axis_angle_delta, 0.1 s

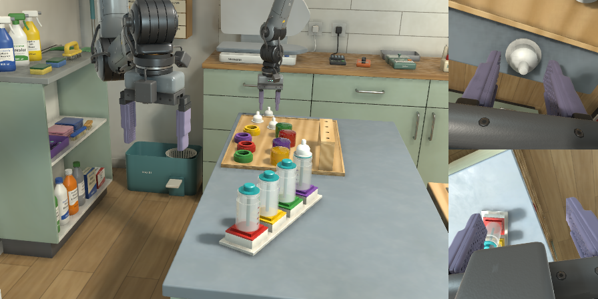R 369 -436 282, 0 0 -100, -94 -35 0, 94. L -78 605 40, 0 0 -100, -80 -59 0, 50. Base. Camera 1040 -1088 605, -58 74 -35, 78 62 2

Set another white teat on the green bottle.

right position: 0.0 0.0 0.0
left position: 0.0 0.0 -1.8; rotation: 0.97 0.22 0.11 0.2
